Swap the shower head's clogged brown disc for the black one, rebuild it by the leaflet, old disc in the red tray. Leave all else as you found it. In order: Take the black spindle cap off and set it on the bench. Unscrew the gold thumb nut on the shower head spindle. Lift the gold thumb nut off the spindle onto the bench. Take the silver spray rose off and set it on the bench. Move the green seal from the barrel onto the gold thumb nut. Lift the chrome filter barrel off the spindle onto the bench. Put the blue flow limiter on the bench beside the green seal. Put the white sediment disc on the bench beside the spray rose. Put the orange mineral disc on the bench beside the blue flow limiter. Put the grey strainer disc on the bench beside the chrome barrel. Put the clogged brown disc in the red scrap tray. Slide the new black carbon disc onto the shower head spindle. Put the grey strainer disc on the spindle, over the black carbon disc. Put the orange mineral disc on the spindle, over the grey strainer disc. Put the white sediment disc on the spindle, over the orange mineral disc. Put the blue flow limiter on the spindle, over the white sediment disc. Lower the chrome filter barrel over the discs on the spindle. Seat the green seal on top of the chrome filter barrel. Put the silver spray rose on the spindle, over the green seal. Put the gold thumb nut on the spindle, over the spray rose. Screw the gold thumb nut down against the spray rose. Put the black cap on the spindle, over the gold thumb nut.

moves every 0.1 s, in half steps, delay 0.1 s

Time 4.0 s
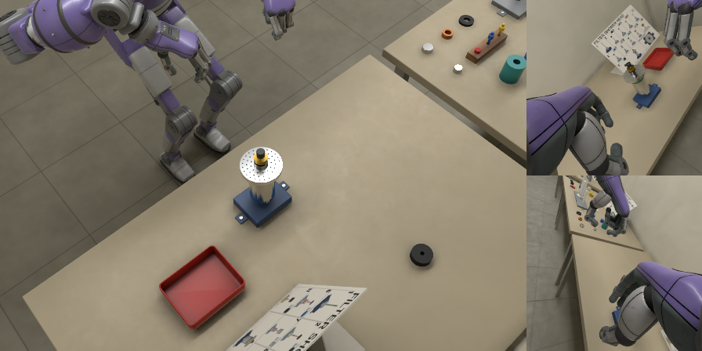C558 R457721456500600500600500502036t515521624i521571625m504574625r488573622e370707469 L505721484500600500472500596015t517475606i517432607m506456574r490460566e533705566

R500500500500500500500t500504500i500497500m500498500 Lt500499500i500500501m500500501r500499500
R500500500t500500501i500501500m500499500 Lt500499500i500502500m500500499r500500499 B504499498
Rt500499500 Li499499500m500500501r500500501 B513498494
B525495488
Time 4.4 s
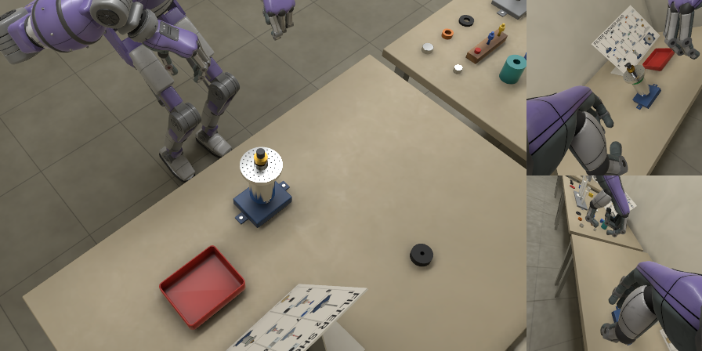C558 R457720455500600500600500501035t515522625i521571625m504572625r488573622e370707467 L505720483500600500473500596013t517474606i517434608m506457574r490460566e535705563

L505504493500500500500i500499500 B537493482
B548491477
B556489473
B561488471
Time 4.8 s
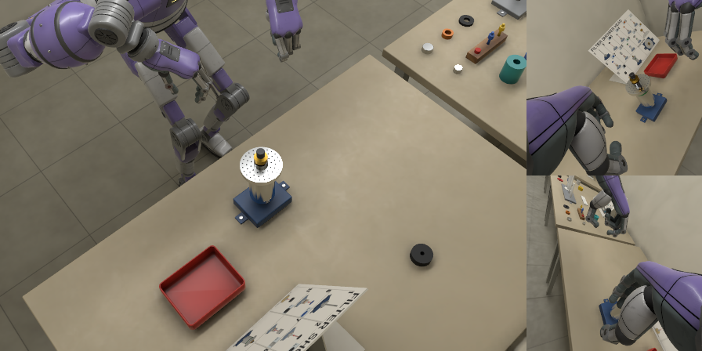C558 R460721436500600500600500495036t515521624i521572625m504572625r488573622e374707455 L509721461500600500479500598014t517474606i517433608m506457575r490460566e544705540

B563487469
B561487470
B557488472
B551490475
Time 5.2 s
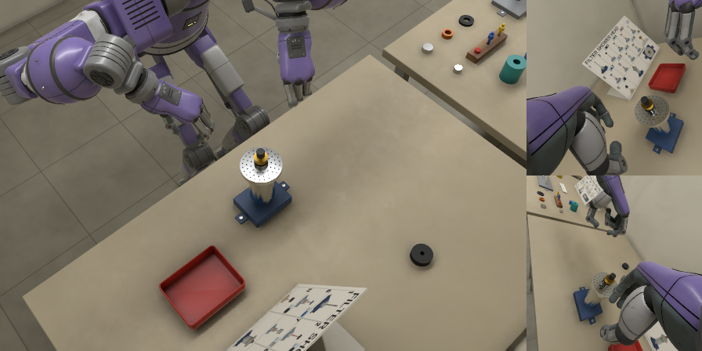C558 R461721410500600500599500486036t515521624i521572625m504572625r488573622e377707437 L513721430500600500488500599014t517474606i517433608m506457575r490460566e554705506

B542492479
L499498504 B532494484
B521496490
B508498496
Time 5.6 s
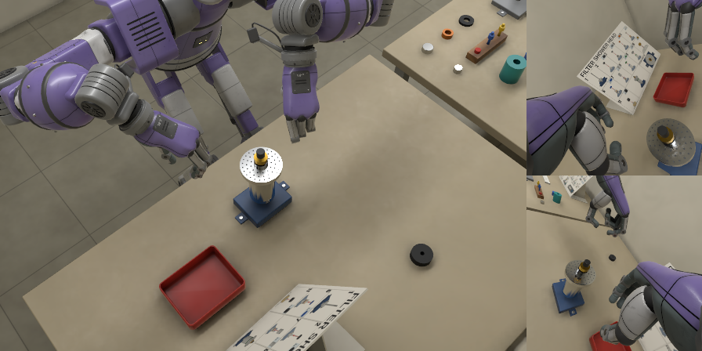C558 R461721395500600501598500481036t515521624i521572625m504572625r488573622e378707427 L513721413500600500493500600014t517474606i517433608m506457575r490460566e559705487

hold
hold
hold
hold
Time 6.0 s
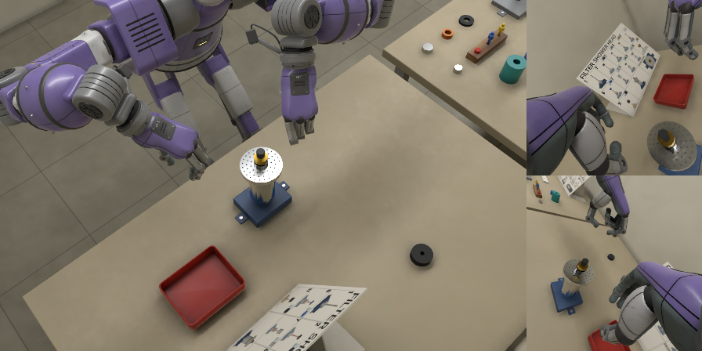C558 R461721396500600500598500481036t515521624i521572625m504572625r488573622e378707427 L513721413500600500493500600014t517474606i517433608m506457575r490460566e558705487

hold
hold
hold
L494482501
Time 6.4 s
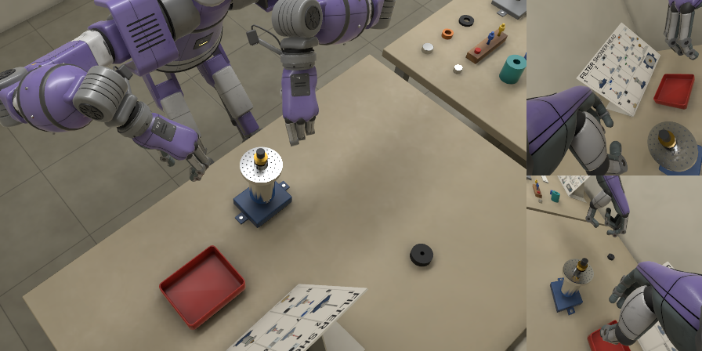C558 R461721396500600500598500481036t515521624i521572625m504572625r488573622e378707427 L513721413500600500493500600014t517474606i517433608m506457575r490460566e559705487

L486470500
L466508501
L450556503
L452572503
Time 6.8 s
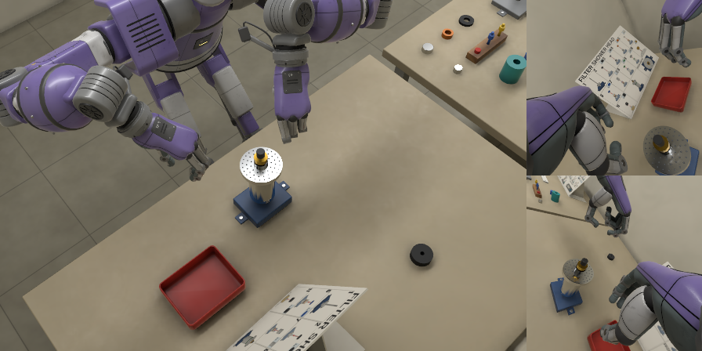C558 R461721396500600500598500481036t515521624i521572625m504572625r488573622e378707427 L506723413500600500493500600014t517474606i517433608m506457575r490460566e556706484

L462562502
L474550502
L482540501
L488538500
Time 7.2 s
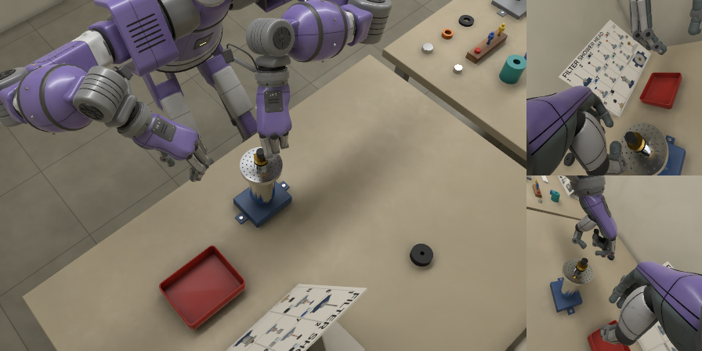C558 R461721396500600500598500481036t515521624i521572625m504572625r488573622e378707427 L500735414500600500493500600014t517474606i517433608m506457575r490460566e555712482

L490536498e500512498
L490534500
L490530500
L494520501
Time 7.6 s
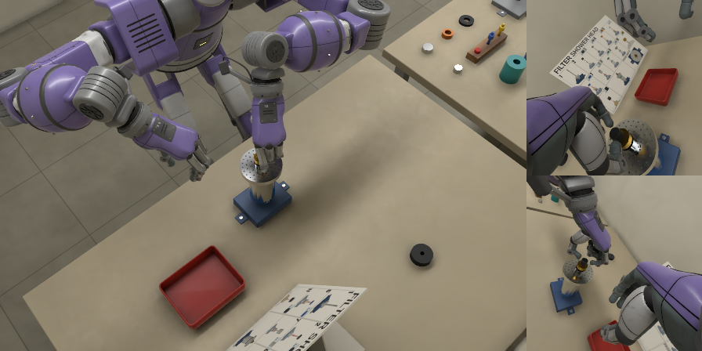C558 R461721396500600500598500481036t515521624i521572625m504572625r488573622e378707427 L498742413500600500493500600014t517474606i517433608m506457575r490460566e555715481

L498508500
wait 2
Lt501495500i501505500
hold
Li500505500
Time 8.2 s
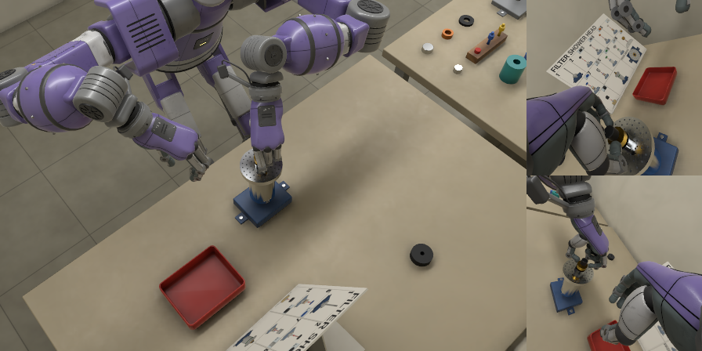C558 R461721396500600500598500481036t515521624i521572625m504572625r488573622e378707427 L498743413500600500493500600011t517472606i518435608m506457574r490460566e555716481

Li500505500
Lt500499500i500505500
Lt499503500i500501499
Lt500500499i501502498m500500499r500500499
Lt500498499i501503498m500500497r500500497
hold
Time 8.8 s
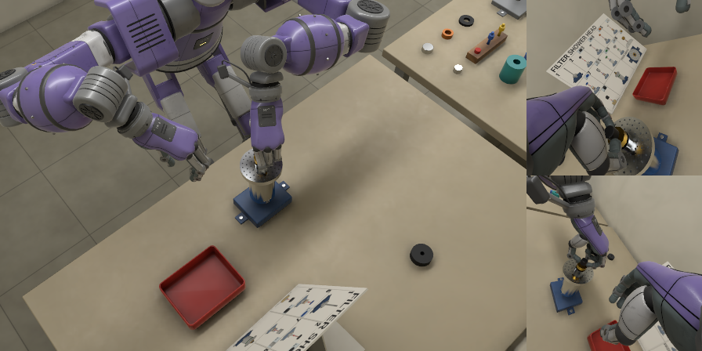C558 R461721396500600500598500481036t515521624i521572625m504572625r488573622e378707427 L498743413500600500493500600006t518469606i518439608m506457573r490460565e555716481

Lt500497499i500505498m500500497r500500497
Lt500499500i500504499m500500497r500500497
Li500503499m500500497r500500497
Lm500500497r500499498
